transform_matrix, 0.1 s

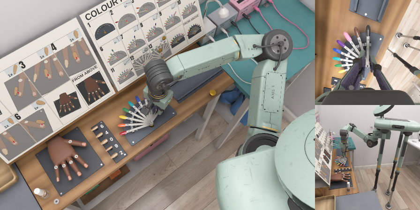R 514 230 75, 0 0 -100, -74 -67 0, 11. Base. Camera 109 338 1048, 40 -10 -91, -24 -97 1
matrix: 0.673 -0.740 0.000 0.514 -0.740 -0.673 0.003 0.230 -0.003 -0.002 -1.000 0.075; gripper: 0.011
base: 0.000 0.000 0.000

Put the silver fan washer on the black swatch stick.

matrix: 0.729 -0.685 0.000 0.499 -0.685 -0.729 0.003 0.259 -0.003 -0.002 -1.000 0.107; gripper: 0.025
